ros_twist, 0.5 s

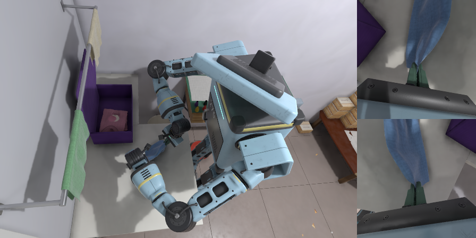R 278 -46 78, 25 -9 -96, 56 -80 22, 2. L 444 69 76, 0 -27 -96, -56 80 -22, 2. Base. Camera 419 498 1139, -18 -54 -82, -98 12 13

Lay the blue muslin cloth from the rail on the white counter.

right_twist: {linear: {x: -0.030, y: 0.043, z: -0.038}, angular: {x: -0.10, y: -0.07, z: 0.00}}
right_gripper: {position: 0.000}
left_twist: {linear: {x: -0.030, y: 0.043, z: -0.038}, angular: {x: -0.10, y: -0.07, z: 0.00}}
left_gripper: {position: 0.005}
cmd_vel: {linear: {x: 0.000, y: 0.000}, angular: {z: 0.000}}
